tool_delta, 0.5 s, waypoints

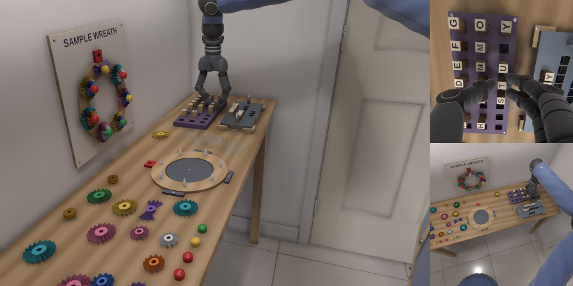R -6 423 1214, 0 100 -1, 96 0 -29, 17, tips 0 -21 176, 15 19 178, -15 19 178. Base. Camera 478, 0 45 89, 100 0 0

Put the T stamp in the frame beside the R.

R500499503500500500489t500506499i500494499m500494499 B500500500
